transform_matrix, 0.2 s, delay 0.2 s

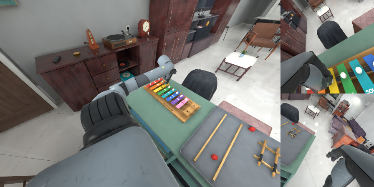R 335 -502 364, 0 0 -100, 100 0 0, 96, tips 17 -13 122, 29 106 123, 6 107 125, -18 107 121. L 574 514 69, -14 -8 -99, -92 -36 16, 0, tips 16 -42 123, 24 -50 125, 6 -47 123, -13 -40 63. Base. Head 62 46. Camera 87 70 576, 33 61 -72, 88 -47 0
right matrix: 0.000 1.000 0.000 0.335 1.000 0.000 0.001 -0.502 0.001 0.000 -1.000 0.364; gripper: 0.096; thumb: 0.017 -0.013 0.122; index: 0.029 0.106 0.123; middle: 0.006 0.107 0.125; ring: -0.018 0.107 0.121
left matrix: 0.367 -0.919 -0.144 0.574 -0.930 -0.359 -0.081 0.514 0.022 0.163 -0.986 0.069; gripper: 0.000; thumb: 0.016 -0.042 0.123; index: 0.024 -0.050 0.125; middle: 0.006 -0.047 0.123; ring: -0.013 -0.040 0.063
base: 0.000 0.000 0.000
head: 1.082 0.802

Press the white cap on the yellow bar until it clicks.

right matrix: 0.000 1.000 0.000 0.336 1.000 0.000 0.000 -0.502 0.000 0.000 -1.000 0.364
left matrix: 0.368 -0.913 -0.176 0.578 -0.930 -0.357 -0.089 0.482 0.018 0.196 -0.980 0.080; thumb: 0.017 -0.047 0.121; index: 0.024 -0.048 0.124; middle: 0.006 -0.049 0.123; ring: -0.013 -0.041 0.063
